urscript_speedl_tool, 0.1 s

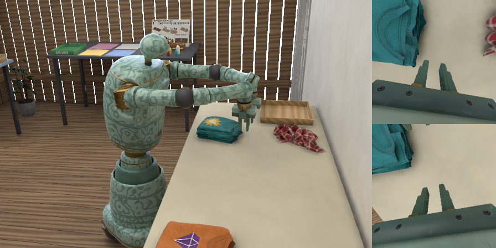R 264 792 1756, 4 99 13, 95 1 -32, 24. L 305 804 1879, -4 100 -9, 95 0 -33, 24. Base. Camera 919, -1 40 92, 100 3 0

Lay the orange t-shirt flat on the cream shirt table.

speedl(in_tool([0.000, 0.000, 0.000, 0.00, 0.00, 0.00]), a=5) # right
rq_move(200) # right
speedl(in_tool([0.000, 0.000, 0.000, 0.00, 0.00, 0.00]), a=5) # left
rq_move(199) # left
set_base([0.063, -0.194, 0.04])
